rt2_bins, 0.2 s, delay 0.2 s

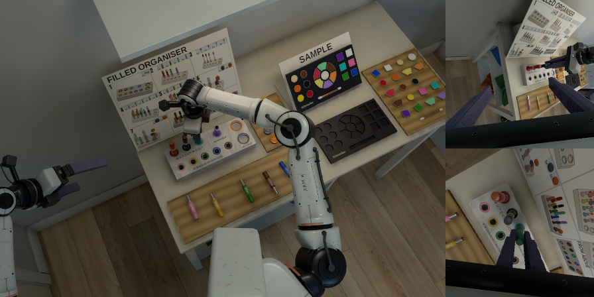R 584 -278 101, 0 1 -100, 69 -73 0, 17. L 607 65 262, 9 -67 -74, -21 -74 64, 128. Base. Camera 105 -12 1284, 30 -23 -92, -62 -78 -1

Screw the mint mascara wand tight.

0 128 128 134 128 128 128 191 128 128 128 128 128 128 0 128 128 128
